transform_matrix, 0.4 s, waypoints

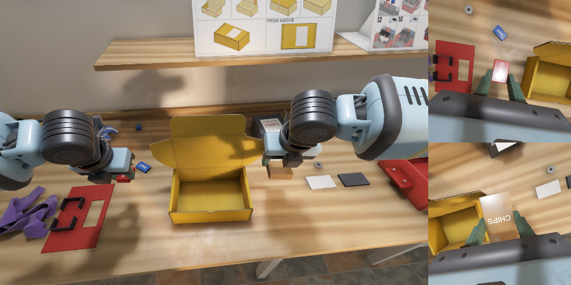R 487 -170 170, 30 -2 -95, -2 -100 1, 58. L 456 238 154, 31 0 -95, 2 -100 0, 33. Base. Head 0 46. Camera 166 -1 571, 70 0 -71, 0 -100 0
right matrix: 0.953 -0.023 0.301 0.487 -0.019 -1.000 -0.017 -0.170 0.302 0.010 -0.953 0.170; gripper: 0.058
left matrix: 0.952 0.018 0.305 0.456 0.018 -1.000 0.004 0.238 0.305 0.002 -0.952 0.154; gripper: 0.033
base: 0.000 0.000 0.000
head: -0.001 0.795

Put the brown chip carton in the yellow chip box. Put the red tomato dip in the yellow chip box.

right matrix: 0.950 0.035 0.310 0.476 0.035 -0.999 0.003 -0.059 0.310 0.008 -0.951 0.122; gripper: 0.054
left matrix: 0.952 0.029 0.304 0.455 0.029 -1.000 0.005 0.236 0.304 0.004 -0.953 0.154; gripper: 0.029
head: -0.002 0.795
